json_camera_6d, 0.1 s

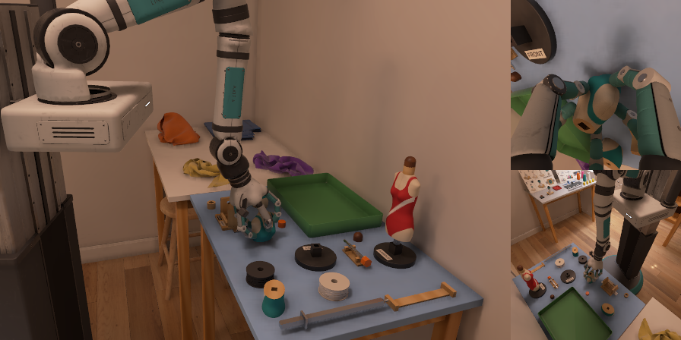R 19 150 1163, 37 80 46, -50 -24 83, 50, tips 0 -29 146, 41 -14 146, 19 27 147, -21 31 147, -34 -13 147. Base. Camera 615, 2 -93 -36
{"arm": {"position": [0.019, 0.150, 1.163], "rotation": [-0.778, 0.543, -0.317, -0.505, -0.240, 0.829], "gripper": 0.050, "thumb": [0.000, -0.029, 0.146], "index": [0.041, -0.014, 0.146], "middle": [0.019, 0.027, 0.147], "ring": [-0.021, 0.031, 0.147], "little": [-0.034, -0.013, 0.147]}, "base": [0.000, 0.000, 0.000]}

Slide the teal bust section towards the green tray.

{"arm": {"position": [0.055, 0.151, 1.165], "rotation": [-0.778, 0.543, -0.316, -0.504, -0.240, 0.829], "gripper": 0.035, "thumb": [0.000, -0.020, 0.143], "index": [0.030, -0.010, 0.143], "middle": [0.010, 0.013, 0.140], "ring": [-0.013, 0.016, 0.142], "little": [-0.022, -0.005, 0.142]}, "base": [0.000, 0.000, 0.000]}
